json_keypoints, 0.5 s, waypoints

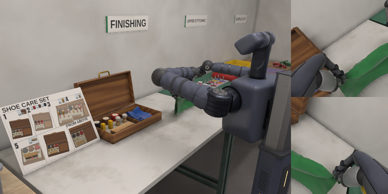R 678 -173 132, 2 10 -99, 94 33 6, 0, tips 16 42 125, 25 49 125, 6 50 125, -10 43 56, -22 42 50. L 594 6 131, 8 -6 -99, -94 -32 -6, 0, tips 15 -39 124, 24 -47 124, 6 -49 124, -10 -43 56, -22 -42 51. Base. Camera -630 1065 680, 79 -52 -33, -55 -84 3
{"right": {"points": [674.8, -184.7, 251.1, 668.3, -175.9, 131.2, 687.1, -169.2, 132.3], "thumb": [16.1, 41.7, 124.7], "index": [24.8, 48.8, 125.2], "middle": [6.5, 49.7, 125.1], "ring": [-10.5, 42.9, 55.8], "little": [-22.0, 41.6, 50.4]}, "left": {"points": [584.6, 13.4, 250.2, 584.9, 2.9, 130.2, 603.8, 9.4, 131.4], "thumb": [15.0, -39.2, 124.4], "index": [23.6, -46.6, 124.5], "middle": [6.1, -48.7, 124.2], "ring": [-10.0, -43.2, 56.0], "little": [-21.9, -42.0, 50.6]}, "base": [0.0, 0.0, 0.000]}

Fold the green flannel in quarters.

{"right": {"points": [664.5, -187.5, 270.4, 671.9, -175.4, 150.8, 690.3, -168.3, 154.4], "thumb": [20.2, 80.1, 103.3], "index": [17.9, 30.9, 115.8], "middle": [3.9, 32.4, 114.4], "ring": [-10.7, 43.2, 55.6], "little": [-21.3, 41.0, 50.9]}, "left": {"points": [575.5, 7.8, 269.4, 587.9, 3.6, 149.7, 607.0, 10.0, 153.2], "thumb": [20.4, -77.2, 103.4], "index": [17.4, -29.8, 116.2], "middle": [4.2, -33.3, 114.4], "ring": [-10.1, -43.4, 55.9], "little": [-21.4, -41.7, 50.8]}, "base": [0.0, 0.0, -0.001]}
